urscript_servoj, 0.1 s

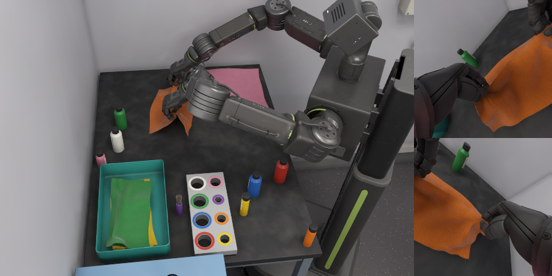R joints 96 26 -109 81 -108 46 -135, 639 -64 63, 0 0 -100, 93 37 0, 0, tips 16 50 95, 18 58 105, 4 56 104, -10 53 102, -24 55 92. L joints 111 19 -126 96 67 -66 108, 582 85 64, 0 0 -100, -93 -37 0, 0, tips 16 -42 100, 19 -52 106, 4 -45 104, -11 -41 102, -24 -44 92. Torso joints 610. Base. Camera 38 1035 1107, 27 -63 -73, -91 -42 3
servoj([1.6836, 0.4490, -1.9014, 1.4103, -1.8780, 0.7965, -2.3571]) # right
rq_move(255) # right
set_thumb([0.016, 0.050, 0.095]) # right
set_index([0.018, 0.058, 0.105]) # right
set_middle([0.004, 0.056, 0.104]) # right
set_ring([-0.010, 0.053, 0.102]) # right
set_little([-0.024, 0.055, 0.092]) # right
servoj([1.9291, 0.3259, -2.2012, 1.6822, 1.1741, -1.1453, 1.8776]) # left
rq_move(255) # left
set_thumb([0.016, -0.042, 0.100]) # left
set_index([0.019, -0.052, 0.106]) # left
set_middle([0.004, -0.045, 0.104]) # left
set_ring([-0.011, -0.041, 0.102]) # left
set_little([-0.024, -0.044, 0.092]) # left
set_torso([0.610])
set_base([0.000, 0.000, 0.0000])

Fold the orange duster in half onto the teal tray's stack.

servoj([1.7260, 0.4503, -1.8850, 1.4256, -1.8477, 0.8428, -2.3496]) # right
set_thumb([0.017, 0.062, 0.088]) # right
set_index([0.017, 0.037, 0.098]) # right
set_middle([0.004, 0.050, 0.102]) # right
set_little([-0.023, 0.055, 0.092]) # right
servoj([1.9758, 0.3418, -2.1865, 1.6894, 1.2213, -1.1500, 1.8185]) # left
set_thumb([0.017, -0.064, 0.086]) # left
set_index([0.016, -0.028, 0.096]) # left
set_middle([0.004, -0.037, 0.100]) # left
set_ring([-0.011, -0.042, 0.102]) # left
set_little([-0.023, -0.044, 0.092]) # left
set_base([0.000, 0.000, 0.0001])
